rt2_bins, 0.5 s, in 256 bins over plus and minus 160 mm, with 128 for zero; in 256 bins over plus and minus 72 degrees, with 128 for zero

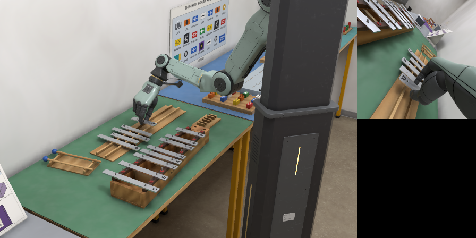R 461 381 57, 12 14 -98, -67 74 2, 8, tips 20 37 148, 21 75 150, 8 53 77, -14 50 69. Base. Camera -1387 787 994, 86 -26 -44, -28 -96 3

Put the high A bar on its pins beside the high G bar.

0 73 75 172 128 129 128 255 128 128 128 128 128 128 128 128 128 128 128 127 128 128 128
